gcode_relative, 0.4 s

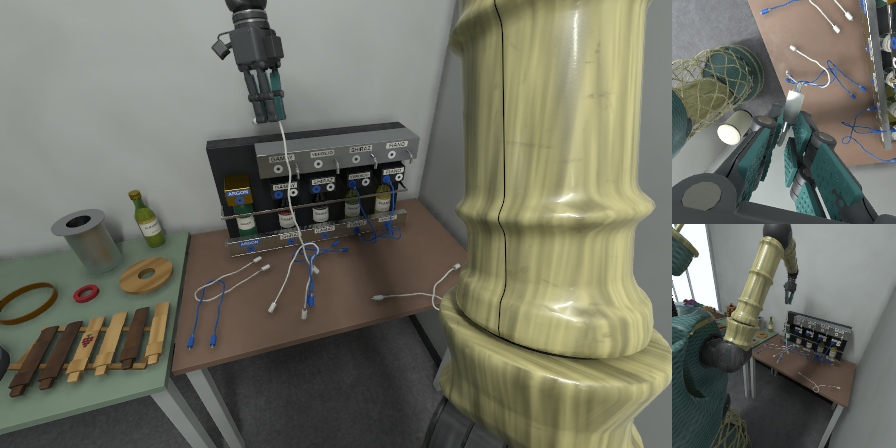R 681 -386 568, -24 4 -97, 43 -89 -14, 13. Base. Head -42 37. Camera 115 -59 762, 59 -53 -60, -67 -74 0

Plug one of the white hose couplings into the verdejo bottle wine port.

G91 G1 X-1.2 Y13.2 Z-10.0 A5.8 B-1.1 C29.5 S4.0
